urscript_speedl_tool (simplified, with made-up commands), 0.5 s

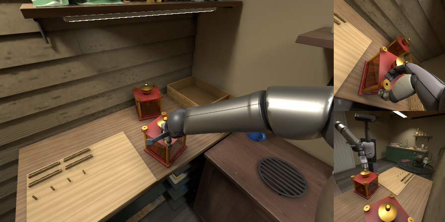R 0 434 374, 0 100 -1, -24 1 97, 31, tips 12 17 105, 20 61 105, 5 62 105, -9 34 52. Base. Camera 593, 0 61 79, 100 0 0

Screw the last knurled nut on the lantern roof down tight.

speedl(in_tool([-0.001, 0.000, -0.001, 0.00, -0.01, -1.66]), a=5)
rq_move(155)
set_thumb([0.000, 0.000, 0.000])
set_index([0.000, 0.000, 0.000])
set_middle([0.002, -0.001, 0.000])
set_ring([0.000, 0.000, 0.000])
set_base([0.000, 0.000, 0.000])
